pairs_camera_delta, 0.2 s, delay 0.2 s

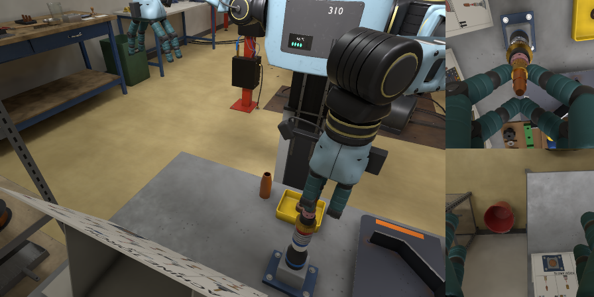R -184 -261 707, 0 81 59, 88 28 -39, 112, tips 19 -66 131, 19 66 131, -19 66 131, -19 -66 131. L 159 88 411, 0 80 60, 57 -49 66, 8, tips 19 12 130, 19 -13 130, -19 -5 127, -19 6 127. Base. Camera 554, 0 -81 -59

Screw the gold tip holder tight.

R: position x=+0 y=+0 z=+0 thumb thumb_x=+0 thumb_y=+0 thumb_z=+0 index index_x=+0 index_y=+0 index_z=+0 middle middle_x=+0 middle_y=+0 middle_z=+0 ring ring_x=+0 ring_y=+0 ring_z=+0 | L: position x=-2 y=+1 z=-2 rotation rx=+0.0 ry=+6.2 rz=+4.5 grip=-8 thumb thumb_x=+0 thumb_y=-18 thumb_z=-10 index index_x=+0 index_y=+29 index_z=-17 middle middle_x=+0 middle_y=+21 middle_z=-13 ring ring_x=+0 ring_y=-20 ring_z=-12 | base forward=+0 left=+0 turn_left=+0.0
